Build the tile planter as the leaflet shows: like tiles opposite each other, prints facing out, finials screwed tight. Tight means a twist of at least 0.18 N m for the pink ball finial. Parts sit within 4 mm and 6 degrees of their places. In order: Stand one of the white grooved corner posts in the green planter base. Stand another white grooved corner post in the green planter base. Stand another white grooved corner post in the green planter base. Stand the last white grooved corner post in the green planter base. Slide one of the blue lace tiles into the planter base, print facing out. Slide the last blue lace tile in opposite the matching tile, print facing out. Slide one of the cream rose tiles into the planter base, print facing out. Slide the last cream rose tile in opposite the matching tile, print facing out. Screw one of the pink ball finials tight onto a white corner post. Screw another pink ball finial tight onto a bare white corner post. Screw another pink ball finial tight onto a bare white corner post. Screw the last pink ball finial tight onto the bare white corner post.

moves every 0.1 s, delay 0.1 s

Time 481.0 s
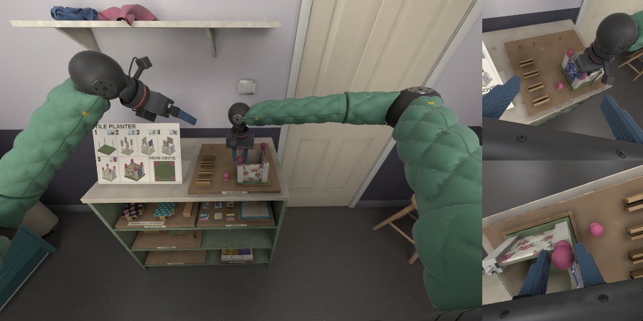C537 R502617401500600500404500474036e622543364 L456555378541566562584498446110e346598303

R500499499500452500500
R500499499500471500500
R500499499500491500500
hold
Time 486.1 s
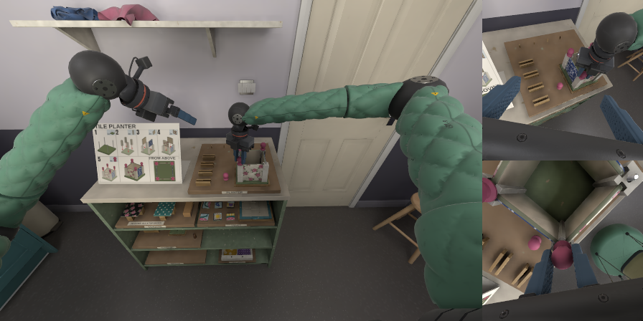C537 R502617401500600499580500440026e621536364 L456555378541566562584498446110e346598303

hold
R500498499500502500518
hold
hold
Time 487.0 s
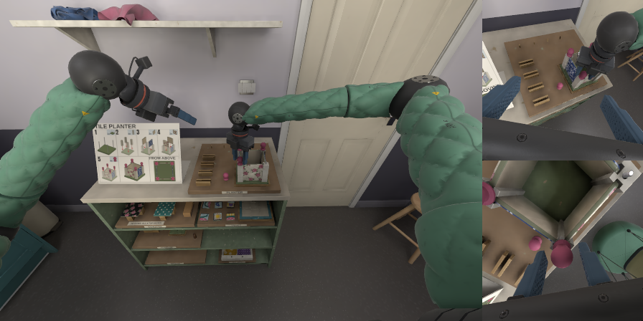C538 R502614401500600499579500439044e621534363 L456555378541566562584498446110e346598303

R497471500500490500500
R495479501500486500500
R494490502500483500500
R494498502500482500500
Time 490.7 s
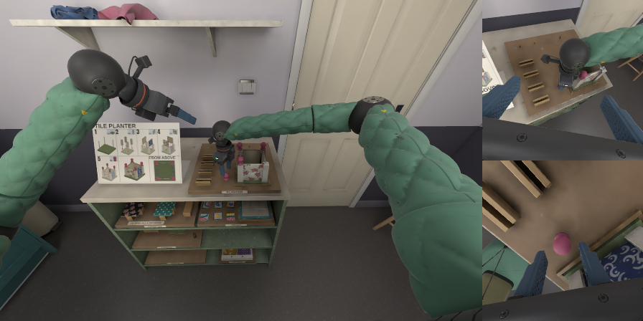C538 R485640407501600500548500588044e603553372 L456555378541566562584498446110e346597303

R501517498
R501511499
R501505499
hold
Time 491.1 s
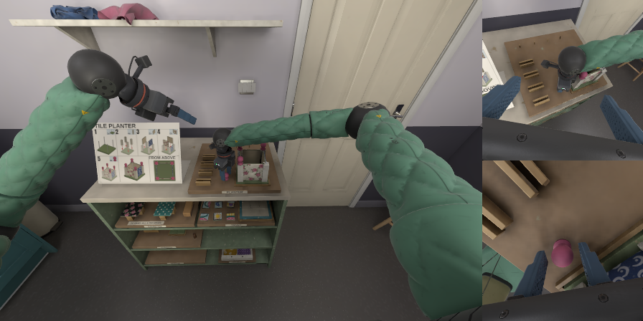C538 R485646407501600500548500588044e602556372 L456555378541566562584498446110e346597303

hold
hold
R501498499500500501460
R501498499500500501460
R501499499500500500460
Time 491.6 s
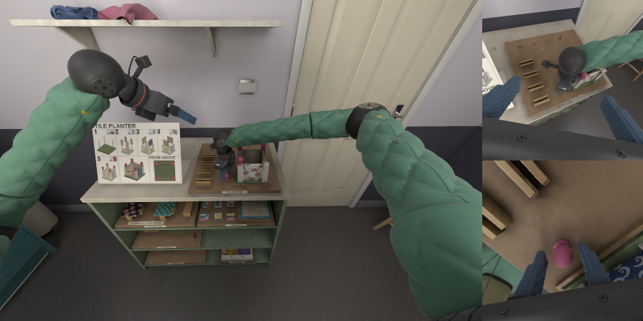C538 R485646407500600500548500588030e603556372 L456555378541566562584498446110e346597303

R500499499500500500470
hold
hold
R501494499
R501486499
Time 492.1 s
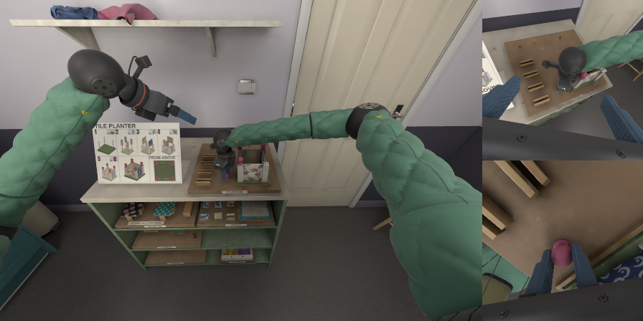C538 R485646407500600500548500588026e603556372 L456555378541566562584498446110e346597303

R501474499
R501462499
R501454499e498481500
R500449499e496477500
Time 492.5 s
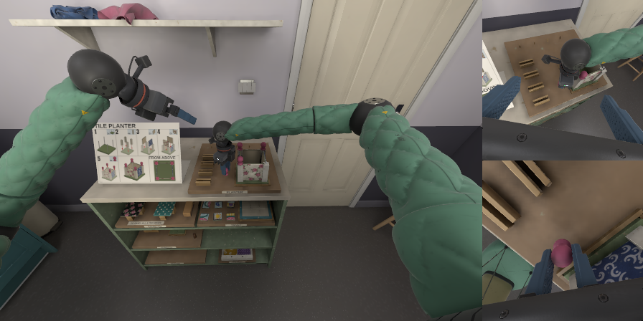C538 R485630407500600500548500588026e604548371 L456555378541566562584498446110e346597303

R502449498500497500500e498479499
R507450498500491500500e503481497
R513455498500483500500
R519465497500475500500
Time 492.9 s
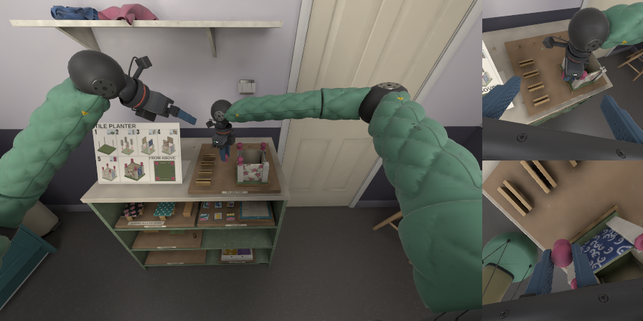C538 R487611407500600500539500592026e609538369 L456555378542566562584498446110e346597303

R523477496500470500500
R524483497500468500500
R523489497500468499500
R523492497500468499500e514502494
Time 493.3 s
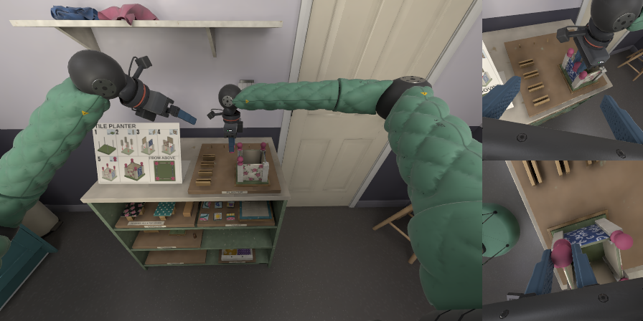C537 R496602406500600500494500600026e618537365 L456555378541566562584498446110e346597303

R522494497500469500500e514504494
R522496496500468500500e514506494
R523498496500467500500e516507493
R523499496500468500500e515507493
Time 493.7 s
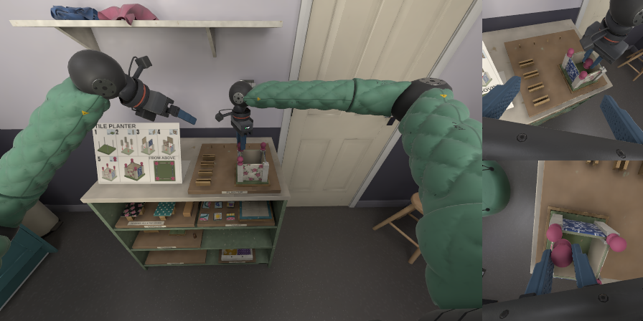C538 R507600404500600501442499582026e627538361 L456555378541566562584498446110e346597303

R523499496500469499500e512506494
R523500497500468499500e514507493
R521501497500468500500e513507493
R522502496499468500500
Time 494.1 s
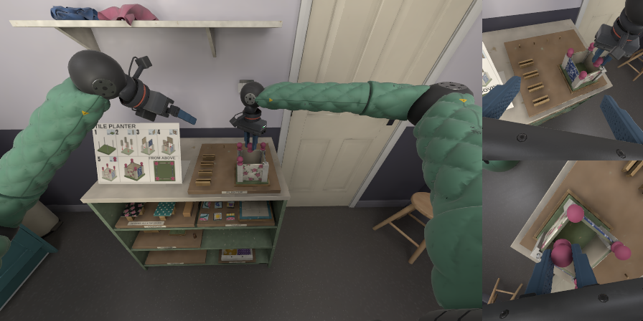C537 R516601404500600501414500551026e635539356 L456555378541566562584498446110e346598303

R522503496500468500500
R522505497500469500500
R521509496500470499500
R519514496500471499500e510509494
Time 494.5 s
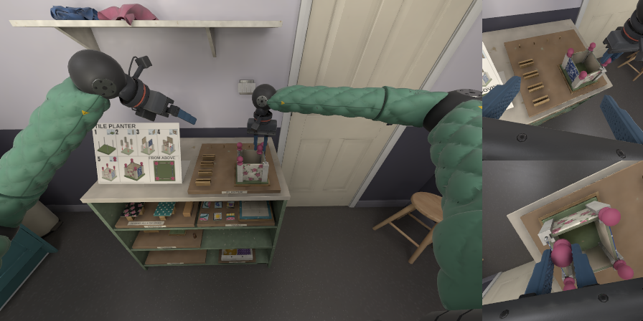C537 R526603403500600500400500504026e643543351 L456555378541566562584498446110e346597303

R515517497500477500500
R509516498500487500500
R503511499500494500500
R500504499
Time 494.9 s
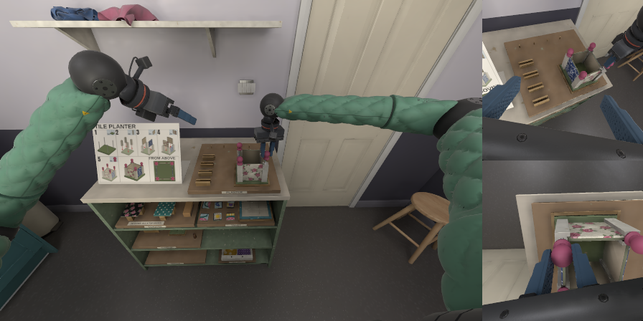C537 R532611402500600500403500476026e646546349 L456555378541566562584498446110e345598303

hold
hold
hold
hold
hold
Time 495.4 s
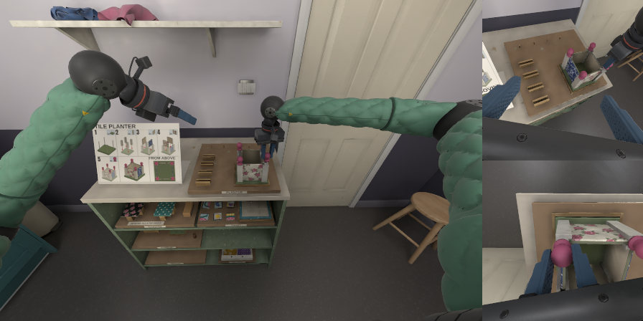C537 R532611402500600500403500475026e647546349 L456555378541566562584498446110e346598303

R499498499
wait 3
R499499499
R498501500
R498503500
R499503499
R499503499
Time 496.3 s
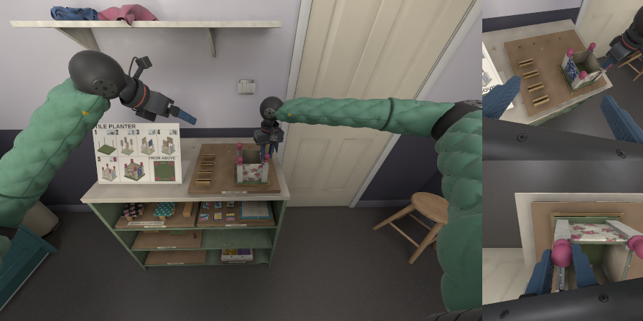C537 R531613402500600500403500475026e646547350 L456555378541566562584498446110e346598303

R499503499
R500503499
R500503499
R499503498
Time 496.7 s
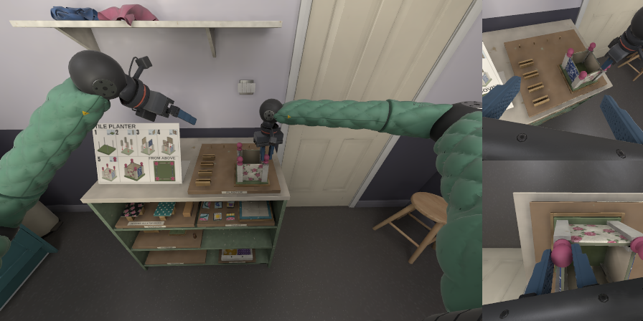C537 R531615402500600500403500475026e646548350 L456555378541566562584498446110e346598303

R499503498
R500502499
hold
hold
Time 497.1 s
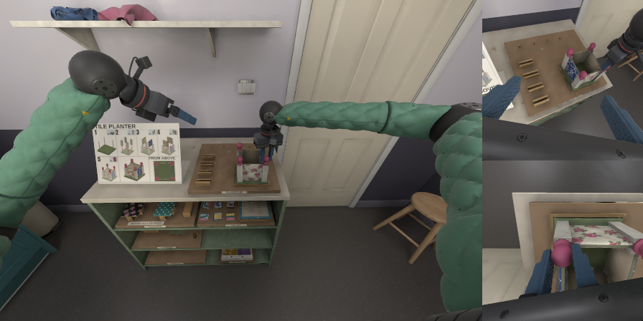C537 R531616403500600500403500475026e646548350 L456555378541566562584498446110e346598303

hold
R499500499500522500500e495500504
R499500499500545500500
R499500499500552500500
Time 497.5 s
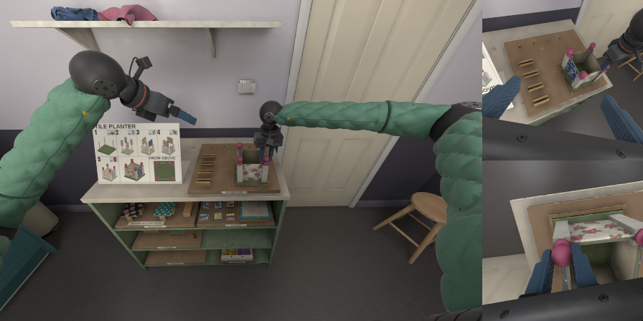C537 R531616403500600500400500507026e646548350 L456555378541566562584498446110e345598303

R499500499500553500500e495502504
R499500499500552500500
R498500499501553500500e495501504
R498500499501553500500
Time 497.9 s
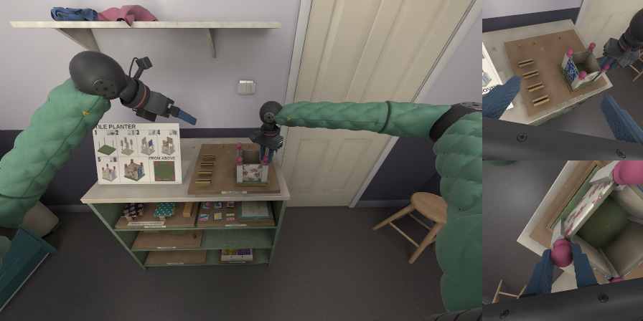C537 R531616403500600500437500577026e645548350 L456555378541566562584498446110e345598303

R498500499500552500500e495501504
R498500500500553501500
R498500500500554501500
R498500501501553500500e495500504
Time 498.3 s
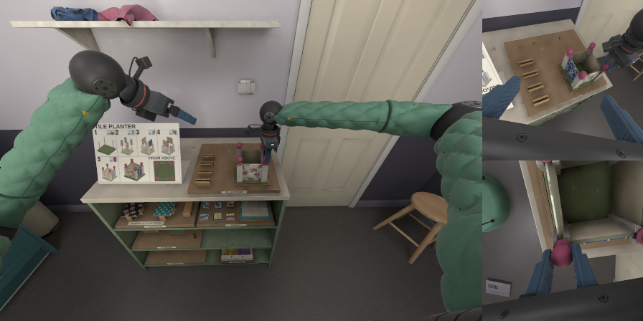C537 R531616402500600500510500599026e646548350 L456555378541566562584498446110e345598303

R498500501501554500500
R497500501501554500500
R497500501500554500500e496502504
R498500501500554501500
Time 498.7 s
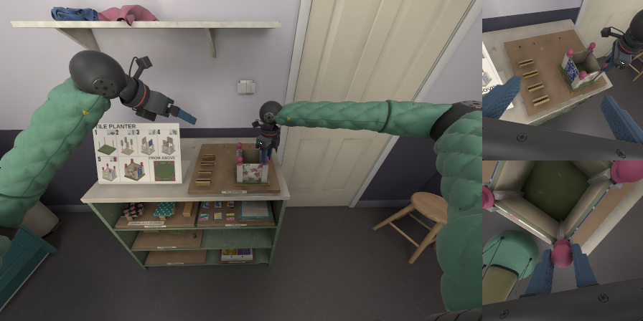C537 R531616402501600500579500562026e645547350 L456555378541566562584498446110e345598303

R498500501501555501500e494500504
R498500501501554500500
R498500502501553500500
R498500502501554500500e495500504
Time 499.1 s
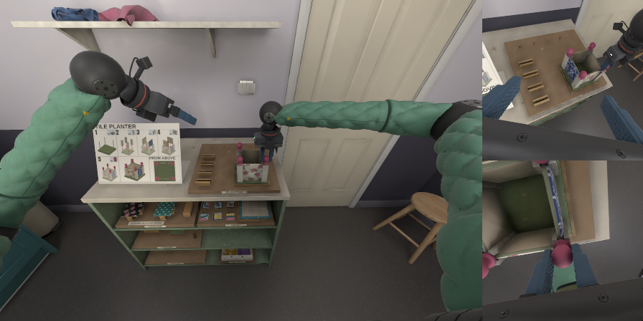C537 R531616402500600500597500475025e645547350 L456555378541566562584498446110e346598303

R499500502501553500500
R499500501501553500500
R499500501501554500500e497502503
R499500501501553500500
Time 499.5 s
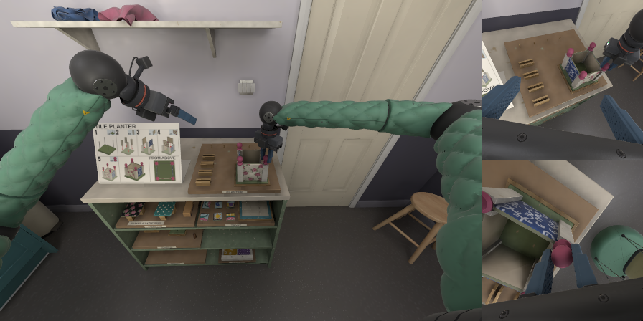C537 R531616402500600500558500419025e645547350 L456555378541566562584498446110e346598303

R500500501501550500500e494499504
R500500501501531500500
hold
hold
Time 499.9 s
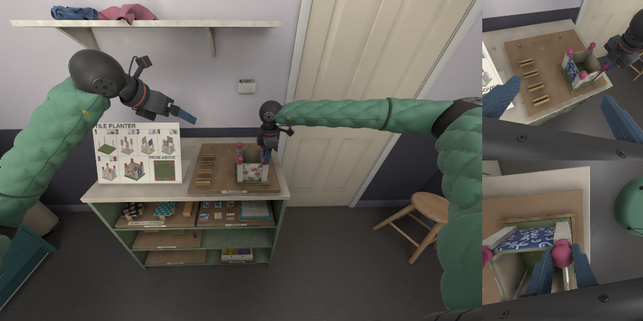C537 R531616402500600500514500401025e645545350 L456554378541566562584498446110e346597304

hold
R500499499500500500500
hold
hold
hold
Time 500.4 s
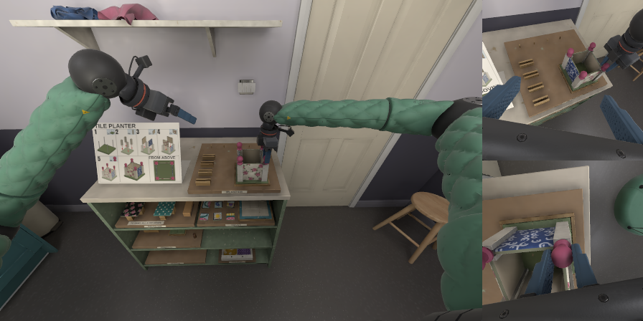C537 R531616402500600500514500401025e645545350 L456555378541566562584498446110e346597303

R500498498
hold
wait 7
R500498498500500500510
hold
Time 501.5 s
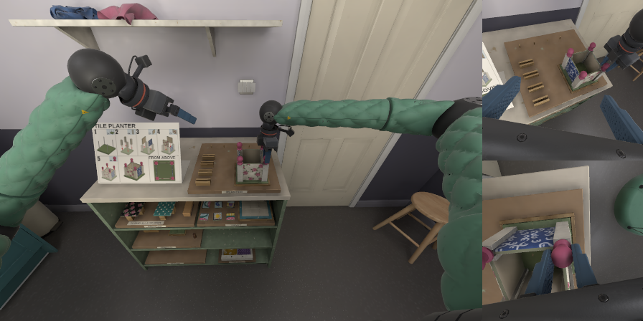C538 R531616402500600500514500401025e646545349 L456554378541566562584498446110e346597303

hold
hold
R499499499500497500500
R499500500501490500500
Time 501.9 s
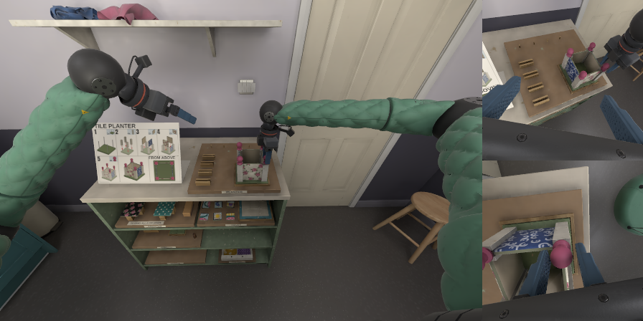C537 R531616402500600500516500401035e645545350 L456554378541566562584498446110e346597303

R499500500501477500500
R500499499500462500500
R500499499500452500500e495502504
R500498499500448500500
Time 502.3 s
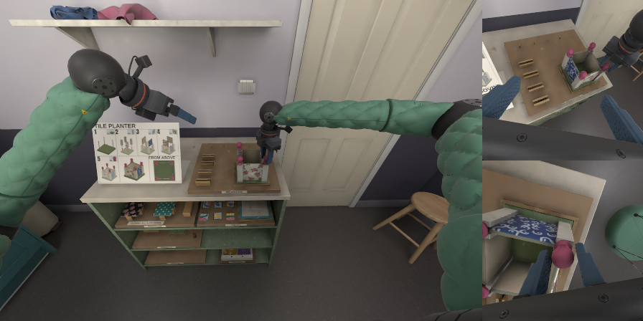C537 R531616402500600500563500423035e646546349 L456555378541566562584498446110e346597303

R499498499500448500500
R499499499500448500500e495502504
R499498499501448500500
R499498499501448500500
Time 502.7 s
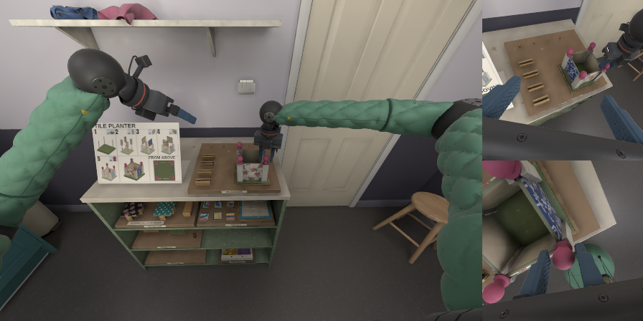C537 R531615402500600500600500502035e646546350 L456554378541566562584498446110e346597303

R500499498500449499500e496504504
R500498498500449499500
R499498499500447500500e495500504
R499499499500448500500
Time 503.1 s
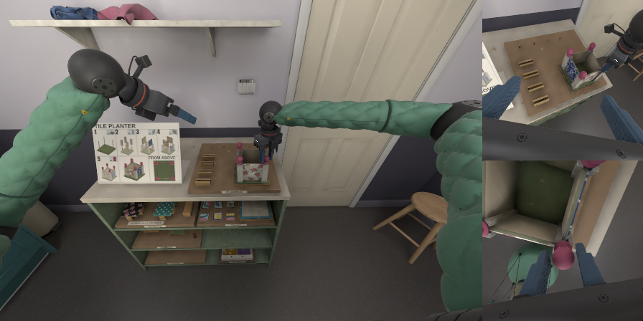C537 R531616402500600500575500566035e646546350 L456554378541566562584498446110e346597303

R500498499500448500500
R500498498500449500500
R500498499500448500500e495502504
R500499499500448500500
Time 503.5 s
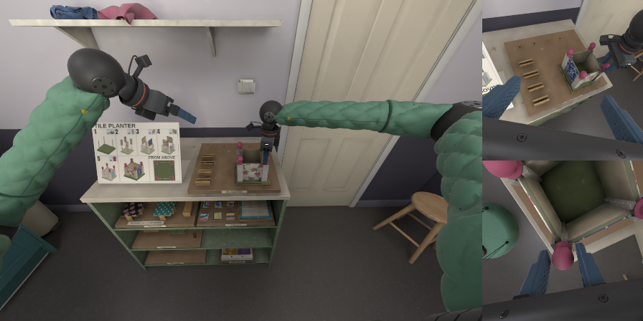C537 R531616402500600500496500600035e646547350 L456554378541566562584498446110e346597303

R499498499500448500500
R499498499500447500500e495501504
R500499499500448500500
R500499498500449500500
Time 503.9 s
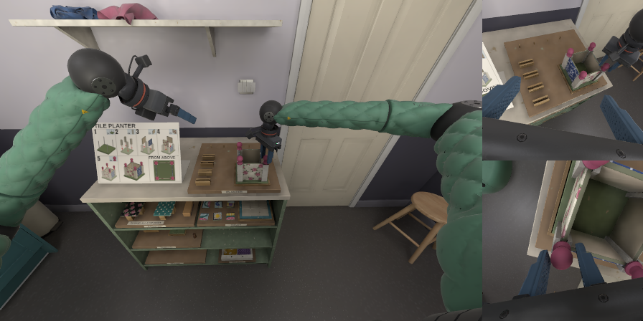C537 R531616402500600500433500574035e646547350 L456554378541566562584498446110e346597303

R499498498500447500500e495502504
R499498499501448500500
R499498499501448500500
R500499499500448499500e496503504
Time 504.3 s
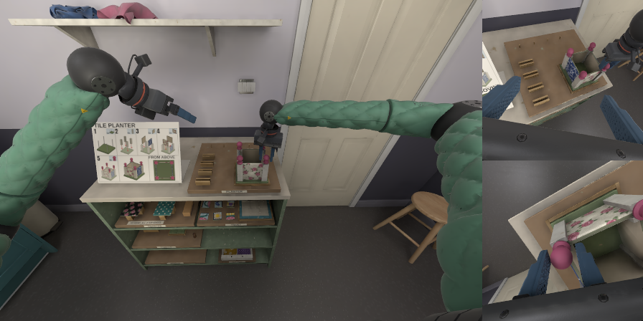C537 R531615402499600500400499502035e646548350 L456554378541566562584498446110e346597303

R500499499500459499500
R499498499500479500500
R499499498500494500500
hold
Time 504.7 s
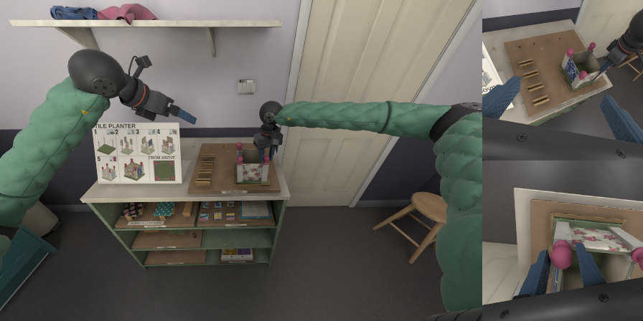C537 R531616402500600500406500465035e646548350 L456555378541566562584498446110e346597303

R500498499
R500498499500500500465
hold
hold
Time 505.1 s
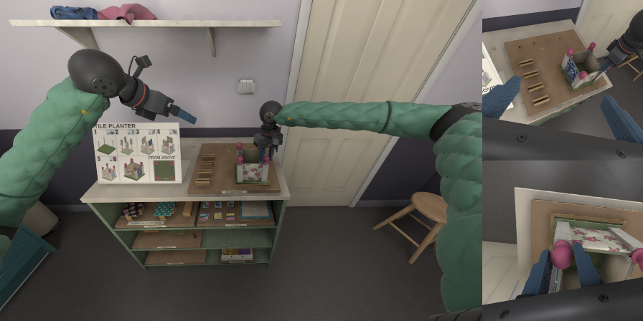C537 R531616402500600500407500465026e646548350 L456555378541566562584498446110e346597303

hold
R499499499500511500500
R499499499500532500500e495500504
R499499499500548500500
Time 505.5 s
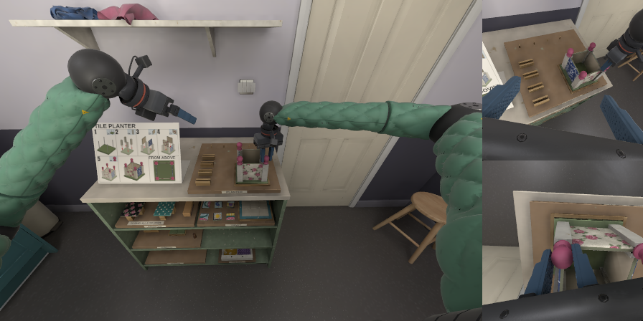C537 R531616402500600500401500487026e646548350 L456554378541566562584498446110e346597303

R499498499500552500500
R499498499500554500500e495501504
R499498499500554500500
R499498499500555500500e495500504
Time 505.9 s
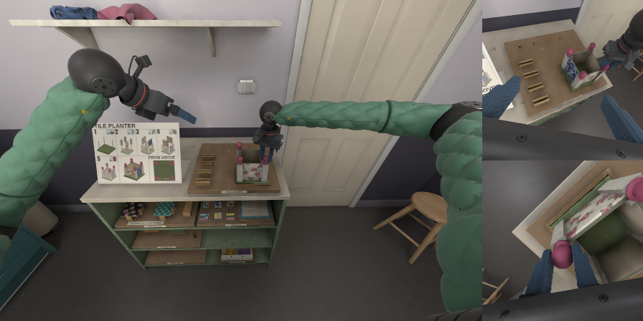C537 R531616402500600500422500562026e646548350 L456554378541566562584498446110e346597303

R499498499500555500500
R499498499500554500500
R498498499500554500500e495500504
R498498499500553500500
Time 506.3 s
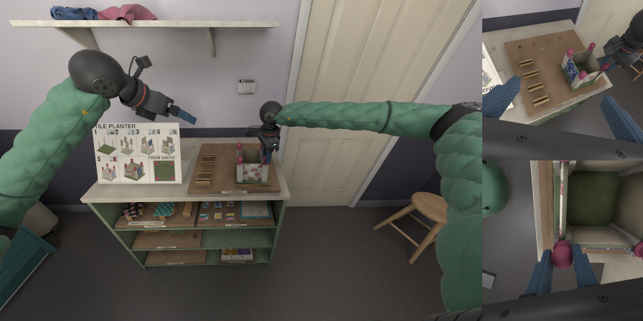C537 R531616402500600500493500600026e646547350 L456555378541566562584498446110e346597303

R498498499500554500500
R498498499500555500500e495500504
R498498500500553500500
R498498500500554500500
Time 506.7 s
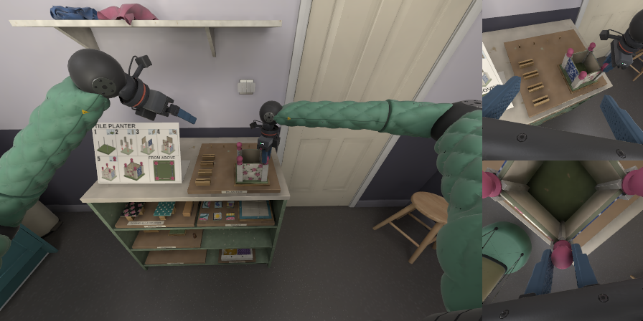C537 R531616402500600500569500573026e645547350 L456554378541566562584498446110e346597303

R498498500501553500500e495500504
R499498500501553500500
R499498500501554500500
R499498500501554500500e495501504
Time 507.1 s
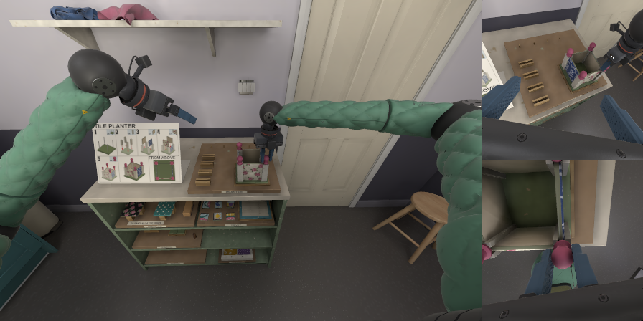C537 R531616402500600500600500500026e646547350 L456554378541566562584498446110e346597303

R499498500500554500500
R499498500500553500500e495500504
R499498500501554500500
R499498500501555500500e495500504
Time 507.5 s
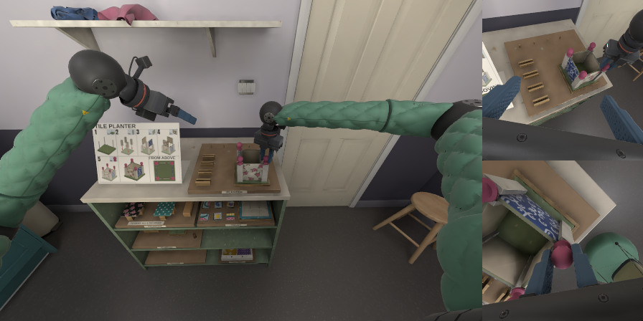C537 R531616402500600500568500427026e646546350 L456555378541566562584498446110e346597303

R499498500500555500500
R499498499500543500500
R499498499500521500500
R499498499500506500500
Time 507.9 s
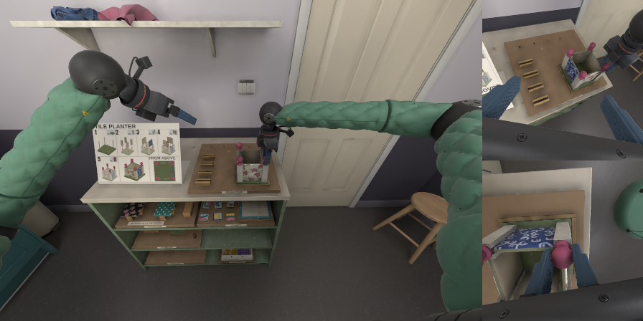C537 R531617402500600500513500401026e646547350 L456555378541566562584498446110e346598303

hold
hold
R499498499500500500510
R499498499500500500509
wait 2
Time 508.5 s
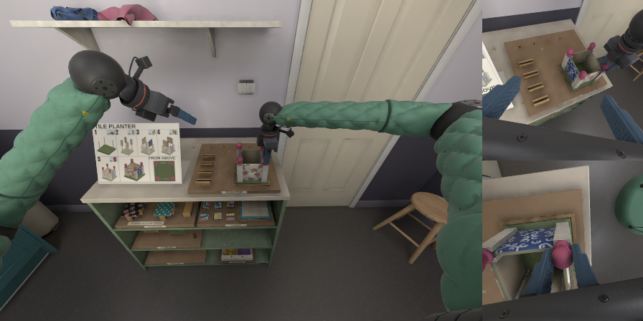C537 R531616402500600500513500401035e645547350 L456555378541566562584498446110e346598303

R500498499
hold
R500498498500496500500e496498503
R499498498500489500500
R499499499500477500500
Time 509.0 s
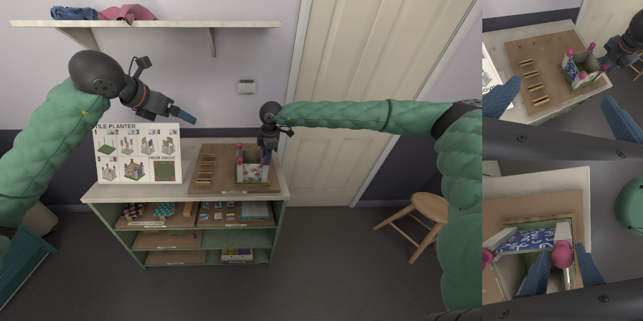C537 R531616402500600500518500402035e645545350 L456555378541566562584498446110e346597303

R500499499500462500500
R500499498500452500500e495503504
R499498498501448500500
R499498499501448500500
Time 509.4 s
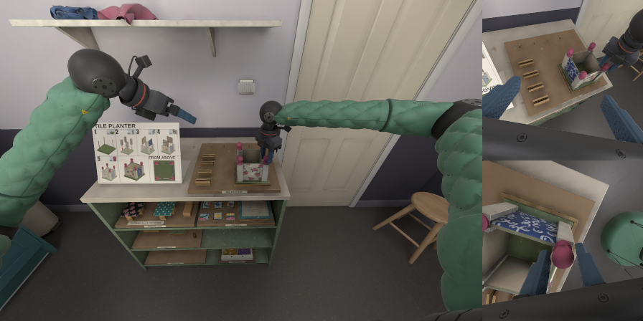C537 R531616402500600500571500429035e646546350 L456554378541566562584498446110e346597303

R500499499500448500500e495502504
R500498499500449500500
R499498499500448500500
R499499498500448500500e495502504
